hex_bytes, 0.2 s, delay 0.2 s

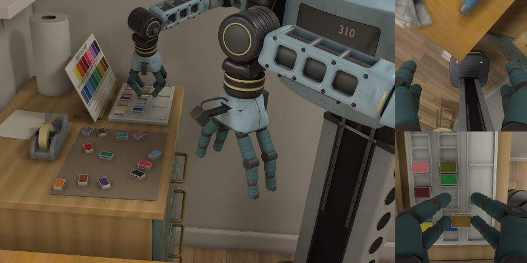R -112 575 1251, 1 96 29, 100 0 -4, 24, tips 19 -20 131, 19 20 131, -19 22 131, -19 -22 131. L 84 419 630, 0 100 0, -59 0 81, 112, tips 19 66 131, 19 -66 131, -19 -66 131, -19 66 131. Base. Camera 1446, 3 49 87, 100 -6 0

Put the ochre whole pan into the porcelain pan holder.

94E7AB8DD800800800C8480080080080080080080080080080080E7FC800800800800800800000800800800800800800800800800800800800800800800
